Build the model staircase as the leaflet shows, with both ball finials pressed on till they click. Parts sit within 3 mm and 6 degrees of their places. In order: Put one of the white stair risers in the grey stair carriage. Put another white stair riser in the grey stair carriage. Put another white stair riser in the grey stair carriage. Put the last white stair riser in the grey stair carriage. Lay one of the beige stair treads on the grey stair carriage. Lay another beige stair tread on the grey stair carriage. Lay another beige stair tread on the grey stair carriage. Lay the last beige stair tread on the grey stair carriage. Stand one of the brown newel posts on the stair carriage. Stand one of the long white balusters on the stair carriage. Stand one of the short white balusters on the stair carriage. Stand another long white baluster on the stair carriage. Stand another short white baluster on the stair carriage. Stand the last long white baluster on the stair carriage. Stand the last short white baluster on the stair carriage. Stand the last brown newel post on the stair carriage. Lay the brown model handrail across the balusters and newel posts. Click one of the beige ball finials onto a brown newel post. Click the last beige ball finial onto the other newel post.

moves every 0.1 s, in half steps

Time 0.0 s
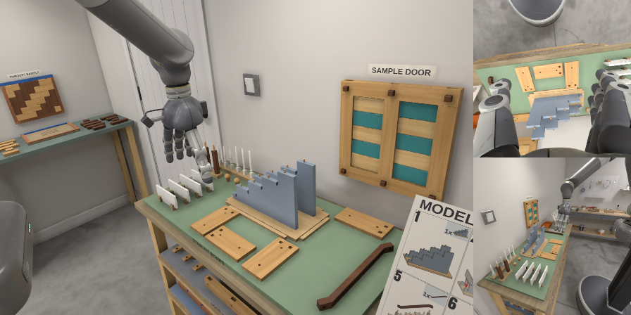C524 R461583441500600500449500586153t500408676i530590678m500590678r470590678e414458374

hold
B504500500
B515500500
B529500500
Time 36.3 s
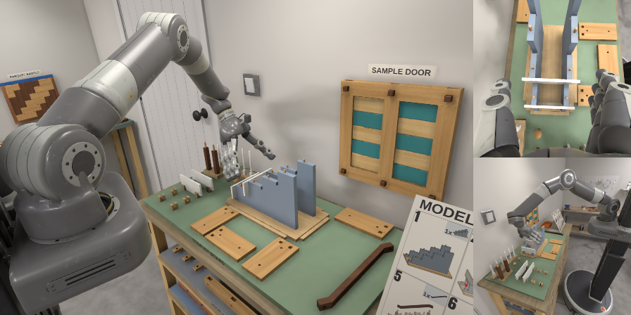C524 R500617503537584459425501434153t500407676i530590678m500591678r470591678e456505450

R491498508
R495494504502500501500
R499494502
hold
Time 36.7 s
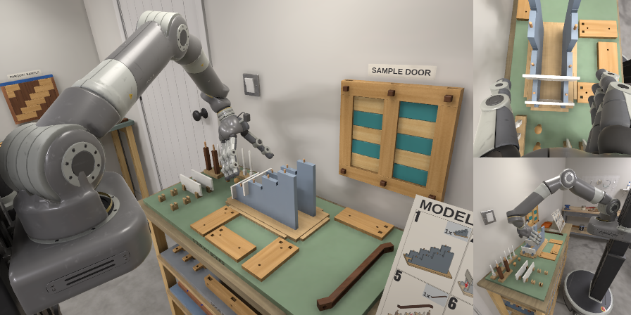C524 R499616504536584460425501434153t500407676i530590678m500591678r470591678e456505450

hold
R498484499t500502500i500498500m500498500r500498500
R497470500t500510500i500490500m500490500r500489500
R492468504504506498500t500511500i500488500m500488500r500488500
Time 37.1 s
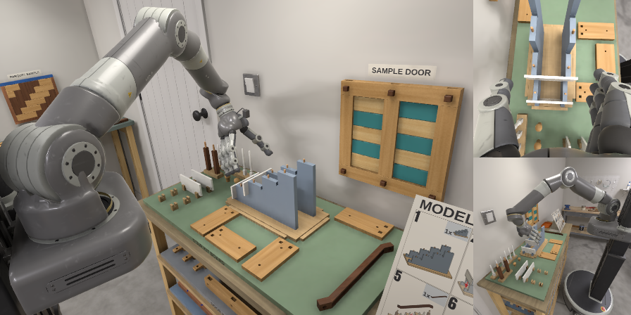C524 R499612504536584461425502434148t500413677i530583679m500584679r470583678e456503449

R485476507509516494500t500510499i500489499m500490499r500489499
R478488509514524491500t500508499i500489499m500490499r500489499
R474500508517530490500t500507500i500489500m500489500r500488500
R471504509520536490500t500507500i500488500m500488500r500487500
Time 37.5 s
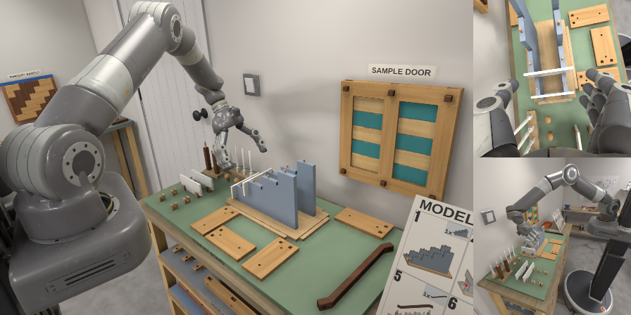C524 R493610506534587463413514452124t500423676i530569678m500570678r470569678e454500448

R470508510523540489500t500507499i500487500m500488500r500487500
R469508512524542488500t500508499i500488500m500488500r500487500
R468508514524542488500t500508499i500488500m500488500r500487500
R468508514524542491500t500509500i500488500m500488500r500487500
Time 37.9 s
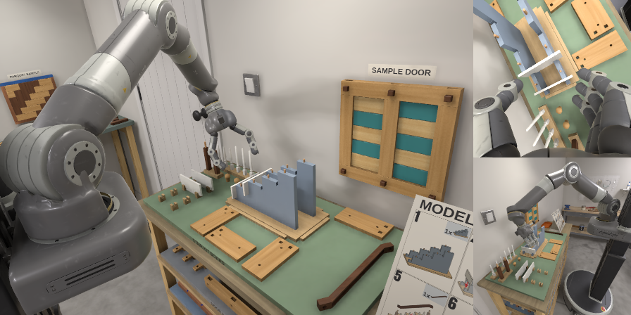C524 R486612509532590469405529486100t500432676i530554678m500556678r470553678e451498448

R469508512523544492500t500510500i500488500m500488500r500488500
R469508512522544491500t500511500i500488500m500488500r500488500
R469508512522544491500t500511500i500488500m500488500r500488500
R469508512522544494500t500511500i500488500m500488500r500488500
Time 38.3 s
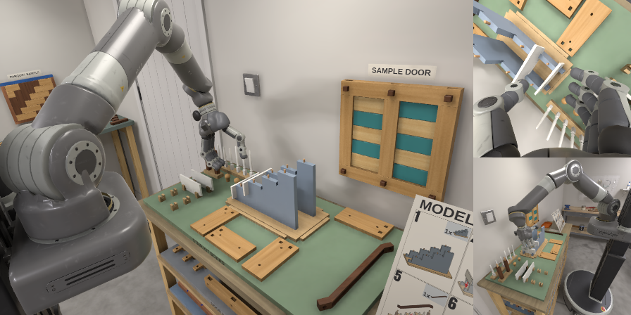C524 R479614512528592474409534524075t500444676i530540678m500541678r470538678e448496448

R469508512522546494500t500511500i500488500m500488500r500488500
R469510512521546495500t500512500i500488500m500488500r500490500
R466510512521546495500t500512500i500495500m500495500r500496500
R467508511519546494500t500512500i500495500m500495500r500497500
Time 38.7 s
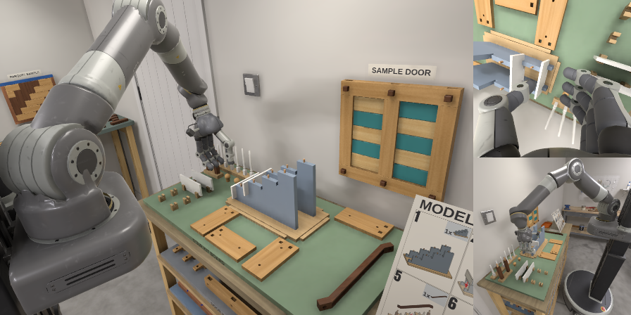C524 R472617515524595480426532560051t500457676i530529678m500530678r470528678e446495448

R469506512518546496500t500512500i500498500m500496500
R469508512520546497500t500512500m500497500
R469508512520546497500t500502500i500498500r500499500
R469508512518546499500t500506498i500496499m500496499r500496499
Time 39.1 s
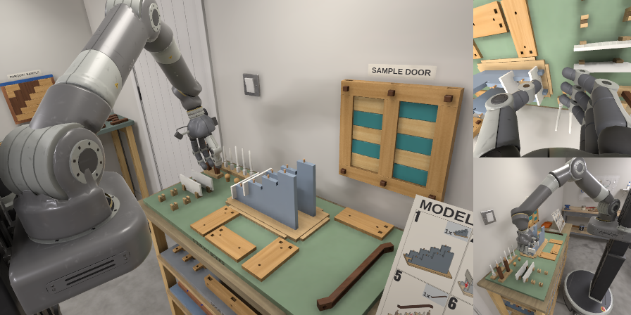C524 R465619518521597486454523586038t500466676i530526678m500527678r470527678e442493448

R469508512518546499500t500502500i500500501m500499500r500501500
R470510510517546500500t500507498i500498499m500497499r500498499
R469508512517548500500t500502501i500502501m500501501r500501501
R468508514516548502500t500502500i500499500m500499500r500499501
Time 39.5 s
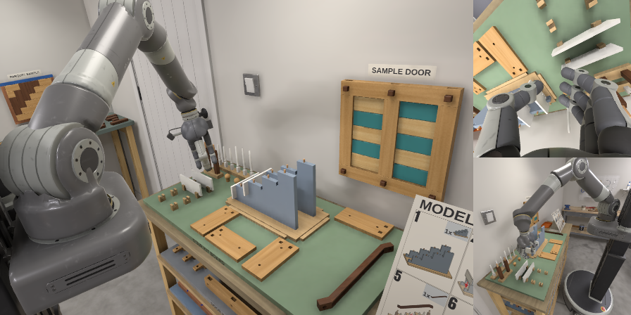C524 R457621521517598492489510599032t500471675i530525678m500525678r470526678e438492448

R467508511516548502500t500507498i500497499m500497499r500496499
R470508510514546501500t500501501i500501500m500501500r500501500
R469508512515546503500
R468508514514548505500r500503501
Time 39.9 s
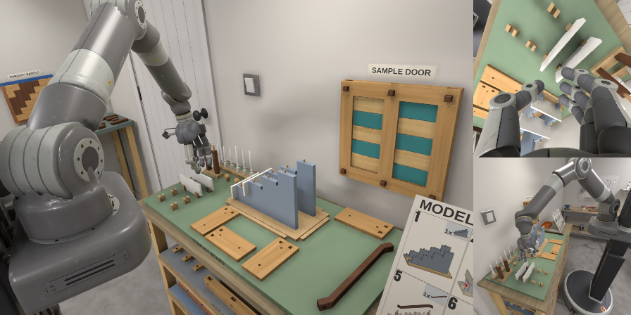C524 R450623523513599497525499597030t500472676i530526678m500525678r470526678e434492449

R469508512514548505500
R469510512514548505500t500499500
R467510511514546505500e487498501
R470510510511542505500
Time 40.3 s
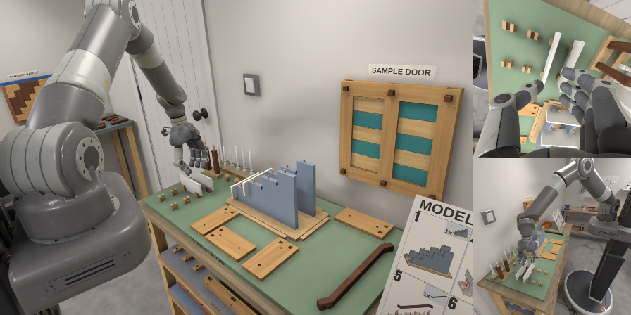C524 R443625526510600503558492581032t500471676i530526678m500526678r470527678e430492449

R472510511510538507500
R475514511508530506500
R480518507506522502500
R490520503
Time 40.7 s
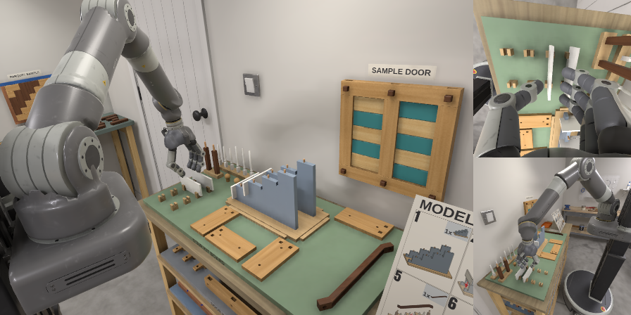C524 R438629529508600506574490566032t500471676i530526678m500526678r470527678e427493450

R497522500502502501500
R500516500
R500508500
R498504499500500500500
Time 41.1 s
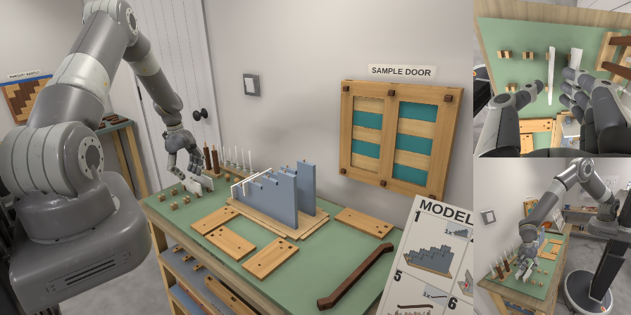C524 R438632529507600506574490566032t500471676i530526678m500526678r470527678e427495452

hold
hold
hold
R503510500t500505500i500496500m500496500r500496500
R503522500i500495500m500495500r500495500
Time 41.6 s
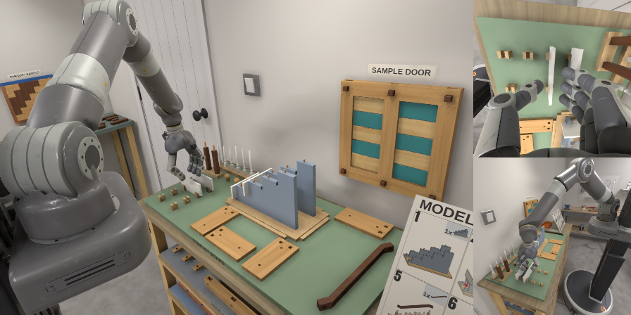C524 R438633528507600506575490566031t500472676i530526678m500526678r470526678e427496452

R502530501t500505500i500495500m500495500r500495500
R502528501500502500500t500505500i500495500m500495500r500495500
R501524498t500505500i500495500m500495500r500495500
R501518498t500505500i500495500m500495500r500495500
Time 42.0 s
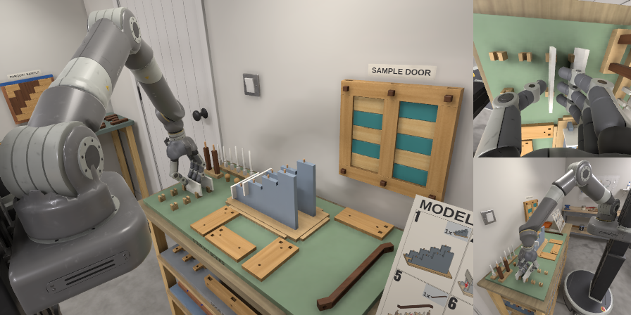C524 R438639529507600506575491565018t500478676i530519678m500519678r470520678e427500454

R500508500t500505500i500495500m500495500r500495500
R500504500t500505500i500495500m500495500r500495500
Rt500505500i500495500m500495500r500495500
Rt500505500i500495500m500495500r500495500
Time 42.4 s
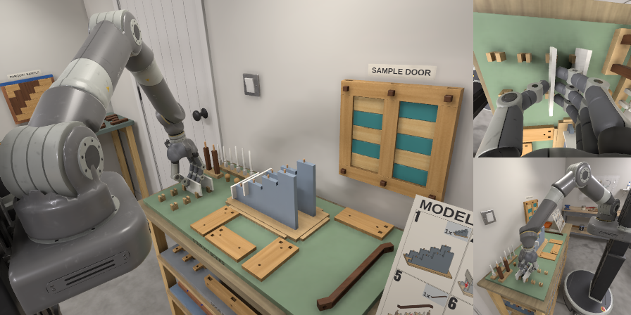C524 R438640529507600506575491565007t500483676i530514678m500513678r470514678e427501455

Rt500505500i500495500m500495500r500495500
Rt500500499i500498500m500499500r500498500
Rt500511495i500495497m500494497r500494497
Rt500522489i500489495m500489495r500489495
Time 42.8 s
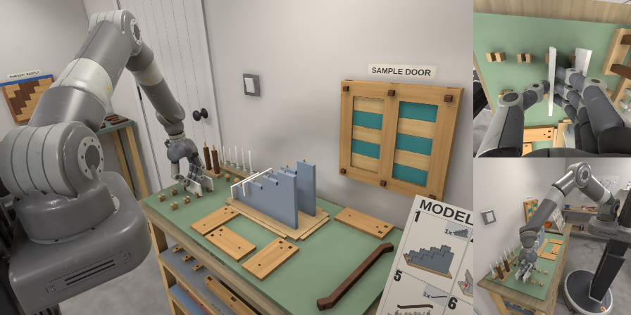C524 R438640529507600506575491565004t500484676i530511678m500511678r470511678e427501455

Rt500530484i500485493m500485493r500485493
Rt500529484
Ri500485493m500485493r500485493
hold
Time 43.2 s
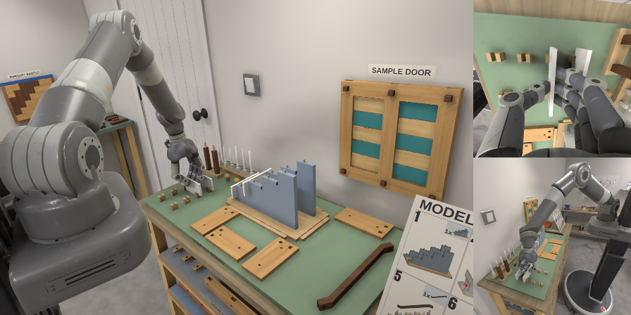C524 R438640529507600506575491565001t500487675i530511678m500511678r470511678e427501455

R500496500
R500484500
R501470498500498500500
R502452497500494500500
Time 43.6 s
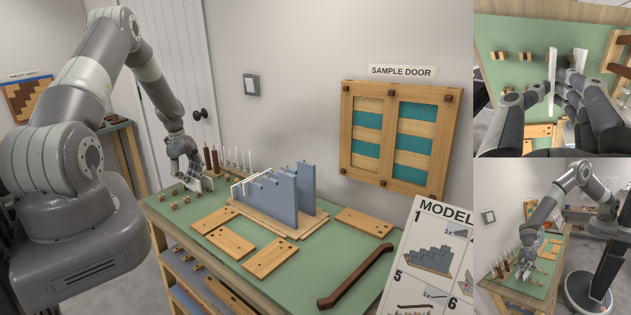C524 R438636529507600506574490566001t500487675i530510678m500511678r470511678e427499454

R508438496500488500500
R525424486497474500500
R546418474497460500500
R571428461496452502500
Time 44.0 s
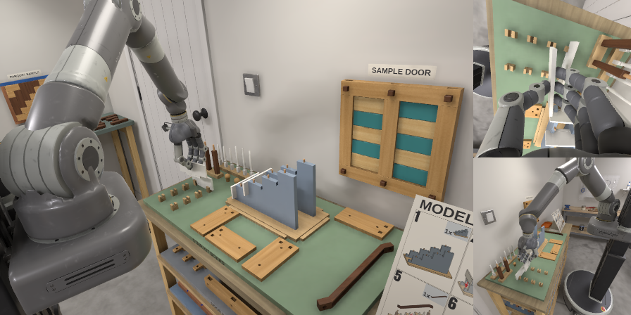C524 R445619525506600507556491582001t500487675i530510678m500511678r470511678e433488446

R588442451496450502500
R597452449499448502500
R598454448499448502500
R597456445497448500500
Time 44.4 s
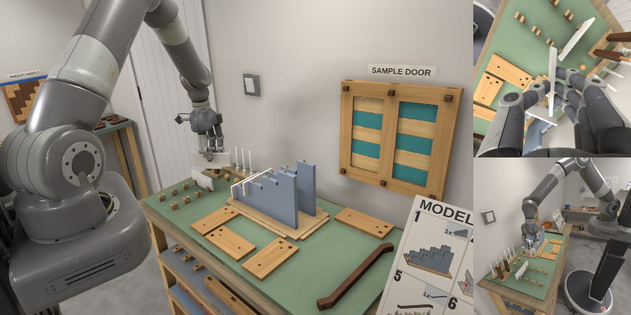C524 R467608513502600508520492598001t500487675i530510678m500511678r470511678e449478434

R596456447497448500500
R597456449499448502500
R598454448499448502500
R596456447499448502500
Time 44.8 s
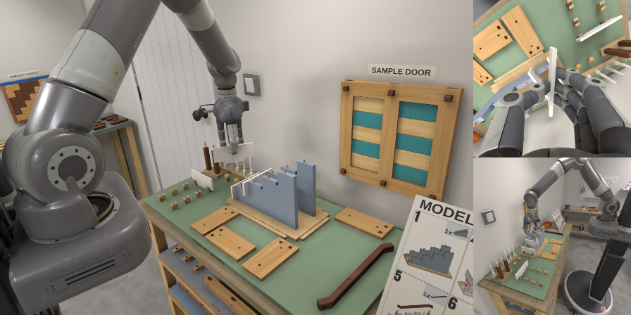C524 R488598501498600507479493598001t500487675i530510678m500511678r470511678e462473421

R595458448502448501500
R594466450502448501500
R591480450502452501500
R574512460502460501500
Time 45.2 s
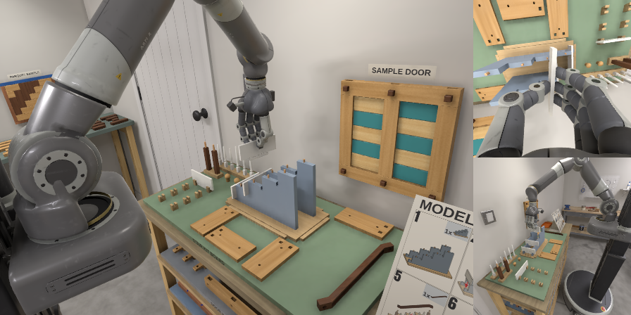C524 R509592490494600507445491583001t500487675i530510678m500510678r470511678e473472409

R556540471501468498500
R535562483501480498500
R518568493500492500500
R505554496
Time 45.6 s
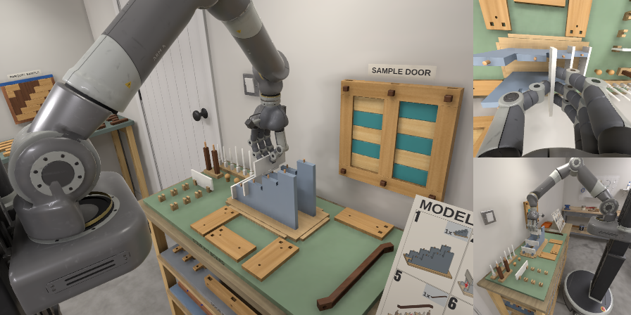C524 R515606487493600507435490575001t500487675i530510678m500510678r470511678e482480409

R501536498
R498520499501500498500
R500510500
hold
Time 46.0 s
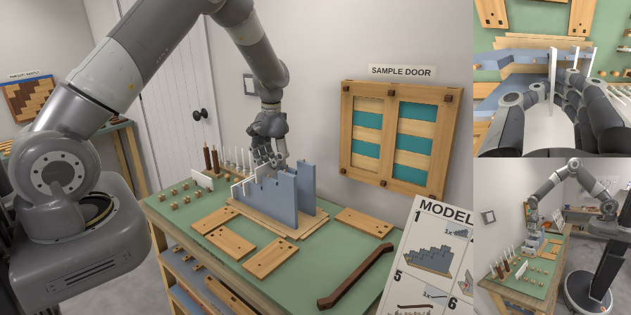C524 R516610487494600507435490575001t500487675i530510678m500510678r470511678e484482411

hold
R497500500
hold
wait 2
R501502498
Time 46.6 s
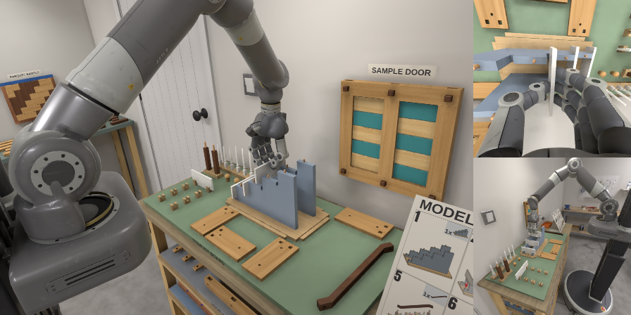C524 R515610487494600507435490575001t500487675i530510678m500511678r470511678e484482411

R502506497
R502510497
R501510496
R501510496
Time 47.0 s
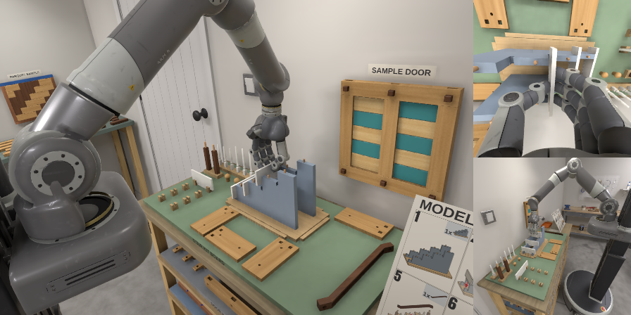C524 R516612486494600507435490575001t500487675i530510678m500510678r470511678e484483411

R501510498502498501500
R501510498
R501510498
R500510497
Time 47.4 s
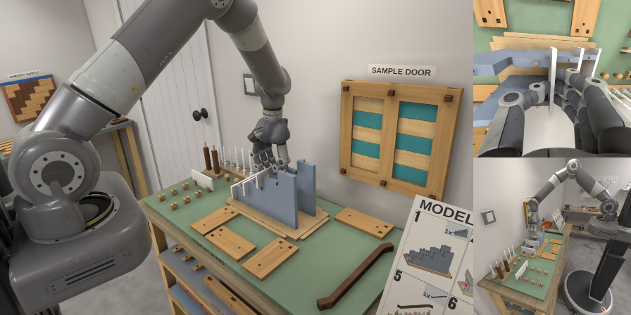C524 R516614486493599508434489574001t500487675i530510678m500511678r470511678e485484411

R500510500
R500510500
R500510500
R500510500
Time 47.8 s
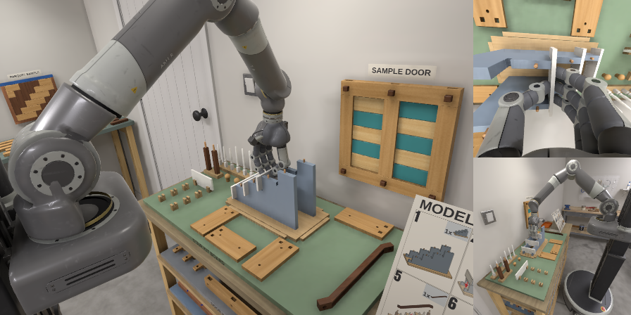C524 R516617486493599508434490574001t500487675i530511678m500510678r470511678e486485412

R500510500
R500508500
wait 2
Rt500514494i500492497m500492497r500492497
R498500499t500499500i500499500m500499500r500499500
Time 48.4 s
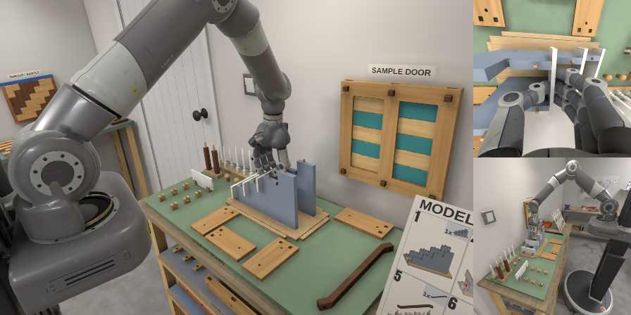C524 R516618486493599508434489574001t500487675i530511678m500511678r470511678e487486412

Rt500499500i500501500m500501500r500501500
R500498500t500498500i500503500m500503500r500503500
R500486500t500497500i500504500m500504500r500504500
R499468502500502500500t500492500i500509500m500509500r500509500
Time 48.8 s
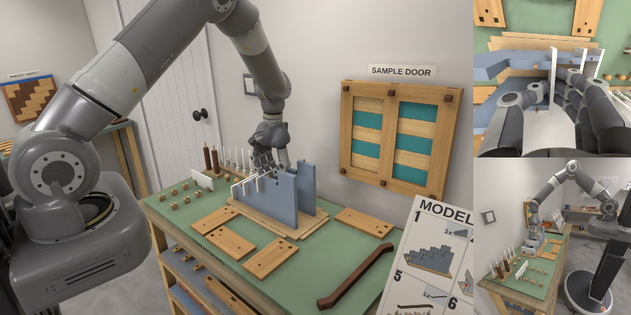C524 R516616486493599508434489574007t500483676i530514678m500513678r470513678e486485412

R493444502500510500500t500487500i500513500m500513500r500513500
R486432509497518500500t500490500
R468448524497526500500
R450474540497536500500
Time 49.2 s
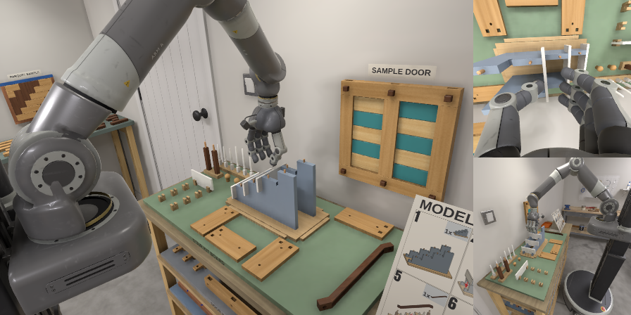C524 R512604488494600508444490583030t500472676i530526678m500525678r470525678e480478411

R435502551496544499500
R423522560497550498500
R417532563498552499500
R415532564498554499500
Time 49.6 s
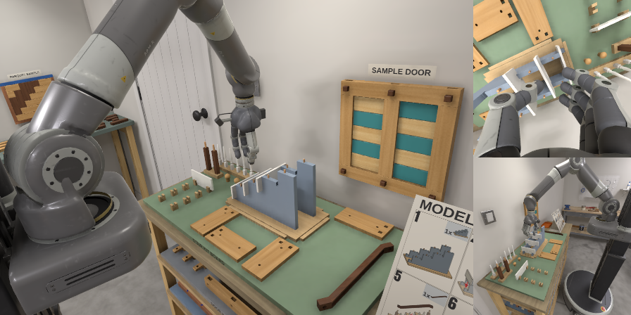C524 R496608501498600507478493597032t500472676i530526678m500526678r470526678e469479422

R417532563498556499500
R415534564501554498500
R417534563501554498500
R415532564501556498500
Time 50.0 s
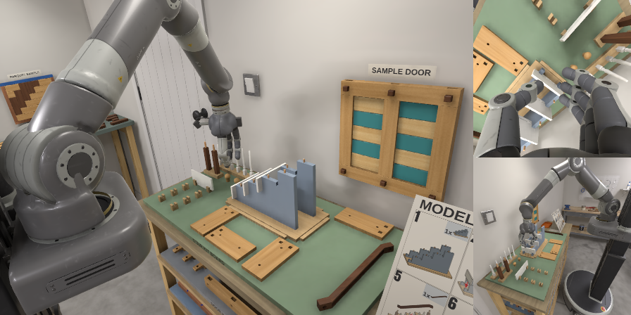C524 R477615515501600506521493598032t500472676i530526678m500526678r470526678e456484437

R415532564501554498500
R415534564503554500500
R419532562504552498500
R426530557504550498500
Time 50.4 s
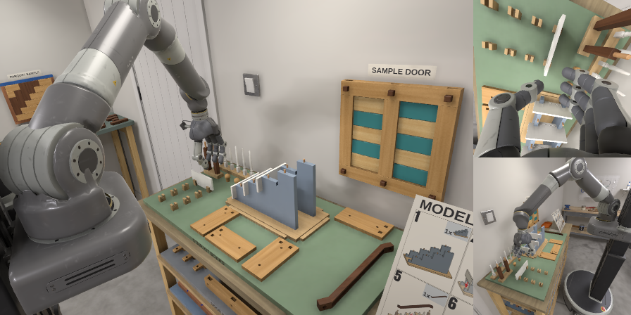C524 R459623530505600506559492581032t500472676i530526678m500526678r470526678e440493449

R437528548503538500500
R454528536503526500500
R477528518503514500500
R493526502
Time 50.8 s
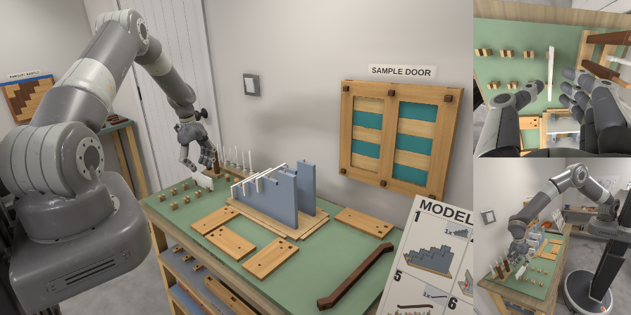C524 R448629538507600506575491566032t500472676i530526678m500526678r470526678e432502455

R501518498
R500510500500500500500
R500504500
hold
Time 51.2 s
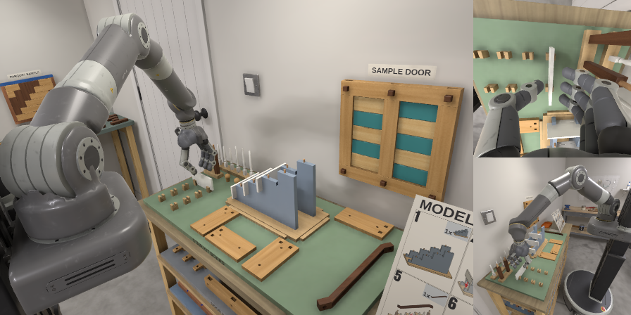C524 R448632538507600506575491565032t500472676i530526678m500526678r470526678e431504456

R501502498
hold
R500500500
hold
R501500498t500504500i500496500m500496500r500496500
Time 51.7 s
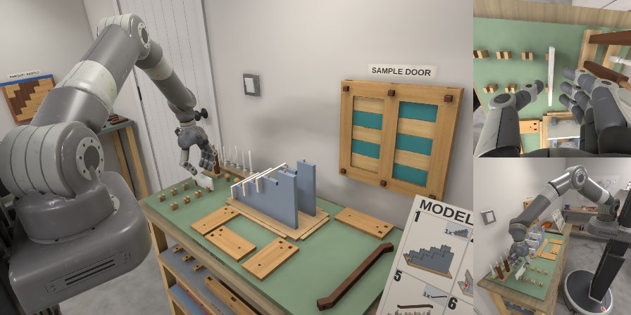C524 R448632538507600506575491565032t500472676i530526678m500526678r470526678e432504456

R501510498t500505500i500495500m500495500r500495500
R501520498t500505500i500495500m500495500r500495500
R501526498501500498500t500505500i500495500m500495500r500495500
R501526498t500505500i500495500m500495500r500495500
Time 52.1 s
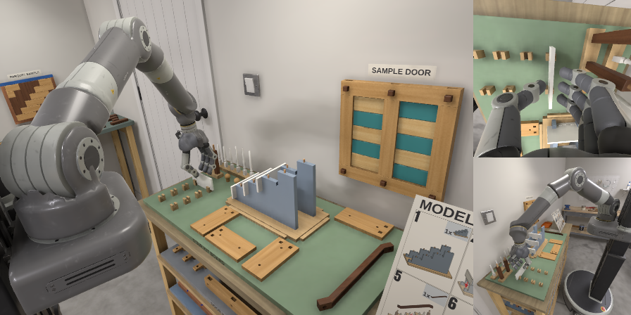C524 R448636538507600506575490565021t500477676i530521678m500521678r470521678e432506457

R500522500t500505500i500495500m500495500r500495500
R500516500t500505500i500495500m500495500r500495500
R500510500t500505500i500495500m500495500r500495500
R500504500t500505500i500495500m500495500r500495500
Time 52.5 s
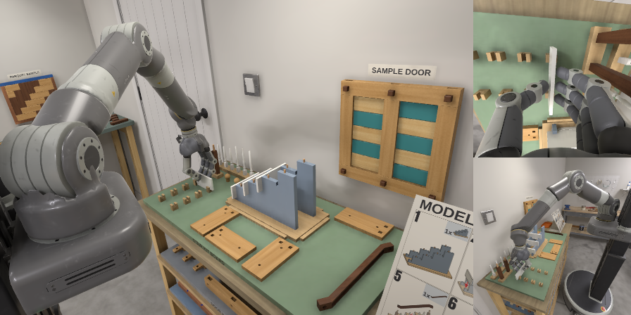C524 R448640538508600506575490565010t500482676i530515678m500515678r470515678e432509458

Rt500505500i500495500m500495500r500495500
Rt500505500i500495500m500495500r500495500
Rt500501500i500499500m500499500r500499500
Rt500511495i500495497m500494497r500494497
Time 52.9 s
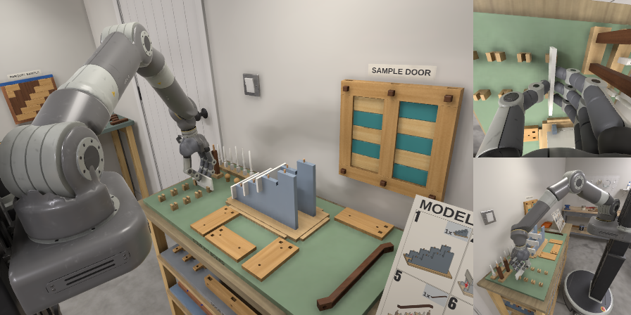C524 R448640538508599506575490565004t500485677i530512679m500512679r470512679e432509458

Rt500522488i500489494m500489494r500489494
Rt500529483i500485492m500485492r500485492
Rt500528484i500485493m500485493r500486493
Ri500485494r500485494
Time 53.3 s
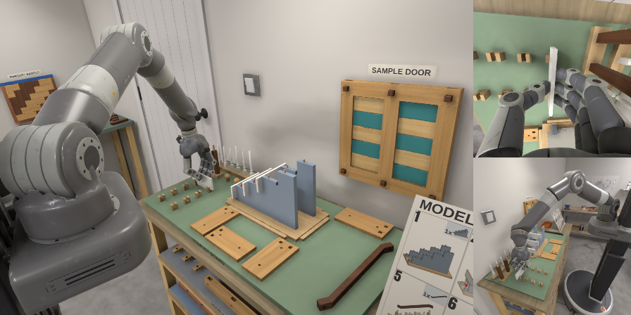C524 R448640538508599506575490565001t500487675i530511677m500511677r470511677e432509458

R500496500t500527485
R500484500
R501470498500498500500
R502452497500494500500
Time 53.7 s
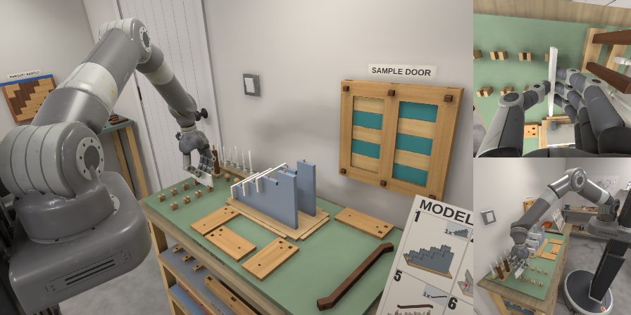C524 R449636538508599507574490566001t500487675i530511677m500511677r470511678e432506457

R508436493499488502500
R524420481499476502500
R544414463497464500500
R565424446497458500500
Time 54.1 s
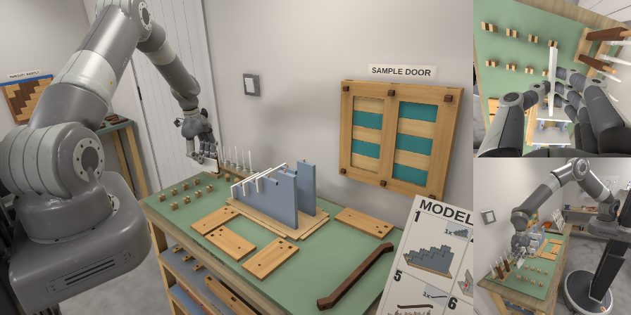C524 R455618532506600507558490581001t500487675i530511677m500511677r470511678e436493449

R579440436496454502500
R587448432496454502500
R588450431499454502500
R587450430499454502500
